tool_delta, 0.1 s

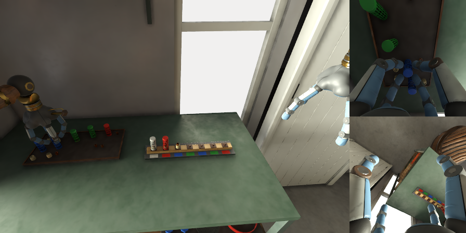R 498 353 457, 0 100 0, -99 0 10, 195, tips 0 -110 179, 109 0 179, 0 109 179, -109 0 179. L -593 585 594, 1 100 0, 76 -1 -66, 39, tips 0 30 179, 29 0 179, 0 -29 179, -30 0 179. Base. Camera 666, 0 61 79, 100 0 0

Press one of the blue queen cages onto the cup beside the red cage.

R500500500500500500500r500500500 L500500500500500500491t500495500i494500500m500505500r505500500 B500500500
